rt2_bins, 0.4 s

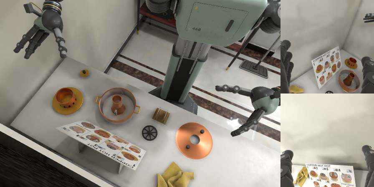R 457 -555 651, 94 12 -31, 3 -96 -30, 126, tips 0 -76 145, 23 98 133, 0 74 147, -23 98 133. L 497 71 614, 43 -88 -18, -88 -46 13, 126, tips 0 76 145, 23 -74 147, 0 -74 147, -23 -74 147. Base. Camera 805 -170 1210, -45 -7 -89, -22 98 3

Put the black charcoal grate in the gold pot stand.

0 133 129 122 142 133 125 0 128 130 128 128 129 127 128 126 128 128 129 127 128 128 128 128 128 128 0 128 128 128 128 128 128 128 128 128 128 128 128 128 128 128
